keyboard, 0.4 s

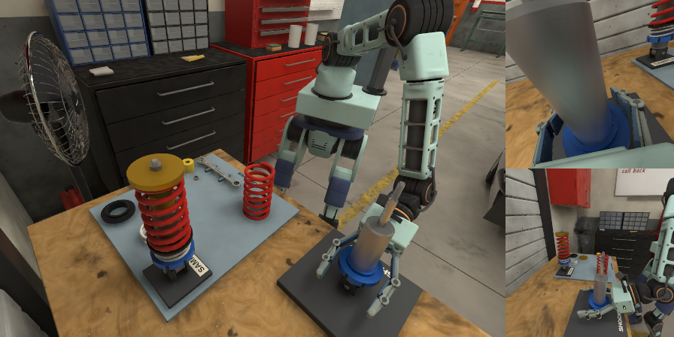R 206 469 265, -66 36 -66, -71 1 71, 93. Base. Camera 552, 3 59 81, 100 -5 0

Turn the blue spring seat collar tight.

> d48 f1 w49
